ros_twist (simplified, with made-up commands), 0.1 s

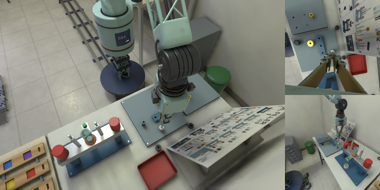R 907 -176 118, 0 0 -100, 94 -34 0, 6. Base. Camera 1126 -412 764, -48 28 -83, 50 86 0

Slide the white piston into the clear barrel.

twist: {linear: {x: -0.004, y: -0.020, z: 0.103}, angular: {x: 0.00, y: 0.00, z: 0.00}}
gripper: {position: 0.000}
cmd_vel: {linear: {x: 0.000, y: 0.000}, angular: {z: 0.00}}
